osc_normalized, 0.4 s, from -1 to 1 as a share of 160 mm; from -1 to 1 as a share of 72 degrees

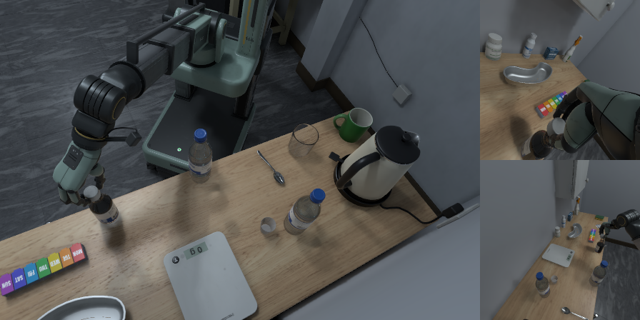R 785 30 168, 0 0 -100, 95 -31 0, 25, tips 15 25 124, 24 65 125, 6 66 125, -10 43 56. Camera 983 364 840, -51 -6 -86, -31 94 12

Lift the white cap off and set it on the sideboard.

[-0.014, 0.333, -0.384, 0.002, 0.001, 0.184, 0.79, 0.000, 0.000, 0.000, 0.000, 0.000, 0.000, 0.000, 0.000, 0.000, 0.000, 0.000, 0.000]
